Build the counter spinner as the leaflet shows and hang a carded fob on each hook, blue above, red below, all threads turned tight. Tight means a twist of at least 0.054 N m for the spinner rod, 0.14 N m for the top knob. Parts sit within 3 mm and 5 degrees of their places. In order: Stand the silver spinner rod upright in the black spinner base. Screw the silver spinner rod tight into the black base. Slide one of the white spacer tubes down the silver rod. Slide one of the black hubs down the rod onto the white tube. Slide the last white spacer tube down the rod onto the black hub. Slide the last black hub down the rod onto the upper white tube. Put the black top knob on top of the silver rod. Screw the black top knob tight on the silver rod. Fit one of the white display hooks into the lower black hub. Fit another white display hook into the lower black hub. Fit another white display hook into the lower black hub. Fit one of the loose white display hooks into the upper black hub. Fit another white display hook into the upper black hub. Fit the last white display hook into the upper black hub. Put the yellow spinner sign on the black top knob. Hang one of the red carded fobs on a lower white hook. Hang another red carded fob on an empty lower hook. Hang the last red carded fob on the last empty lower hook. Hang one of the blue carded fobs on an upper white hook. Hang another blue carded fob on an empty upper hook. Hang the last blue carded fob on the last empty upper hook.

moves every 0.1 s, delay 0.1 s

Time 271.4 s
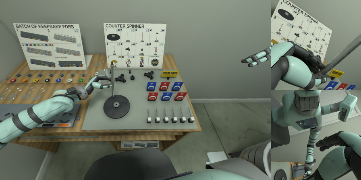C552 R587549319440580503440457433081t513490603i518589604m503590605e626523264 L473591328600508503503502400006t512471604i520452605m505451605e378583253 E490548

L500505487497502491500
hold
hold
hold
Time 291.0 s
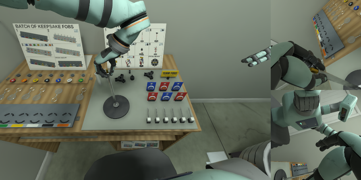C552 R587549319440580503440457433081t513490603i518589604m503590605e625523263 L474569325500600500600500505004t513470604i520453605m505453605e442495285 E490548

L498498499500554500500
L498498499500554499500
L499498499500554499500
L498498499501554499500
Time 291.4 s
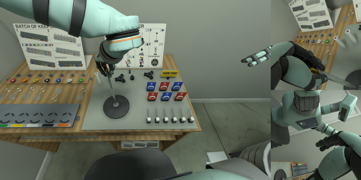C552 R587549319440580503440457433081t513490603i518589604m503590605e625523264 L474569325500600500571500429004t513471604i520453605m505454605e428491280 E490548

L498499499500554499500
L499499499500554499500
L499499499500549499500
L498499499500540499500
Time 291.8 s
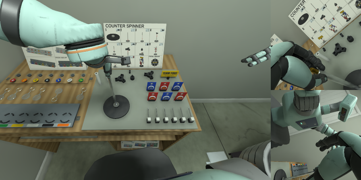C552 R587549319440580503440457433081t513490603i518589604m503590605e626523264 L475569325500600500496500400004t513471604i520453605m505454605e408495276 E490548

L498498500500526499500
L499498500500511499500
L499499499
hold
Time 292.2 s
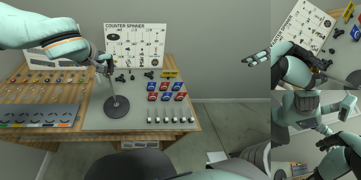C552 R587549319440580503440457433081t513490603i518589604m503590605e626523263 L475569325500600501464501407004t513471604i520453605m505454605e402499274 E490548

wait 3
L499499500
hold
Lt498491497i499503499
hold
hold
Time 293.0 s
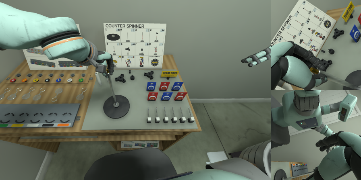C552 R587549319440580503440457433081t513490603i518589604m503590605e626523264 L475569325501600500465501406006t513472605i520453605m505454606e402499274 E490548

Lt499495499i500502500m500502500
Lt501500500i501500500m500500501
Lt500501500i500499500m500499500
Lt500501500i500498500m500498500
Lt500502500i500497500m500497500
Lt500502500i500497500m500496500
Lt500503500i500496500
hold
